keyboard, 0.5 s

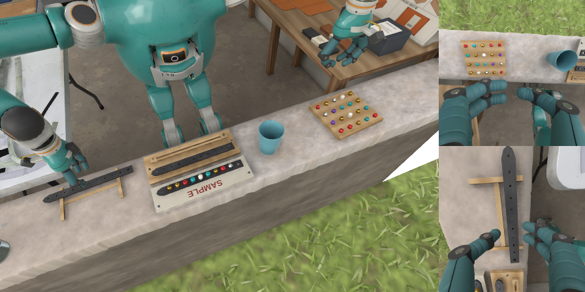R -428 609 337, 0 100 2, -38 -2 93, 37, tips 0 -28 146, 12 26 147, -12 26 147. L 290 433 554, 0 100 0, -93 0 -36, 14, tips 0 16 130, 12 -15 131, -12 -15 131. Base. Camera 679, -4 82 57, 100 5 0

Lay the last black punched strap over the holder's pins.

R> a13 f13 s3 L> x1
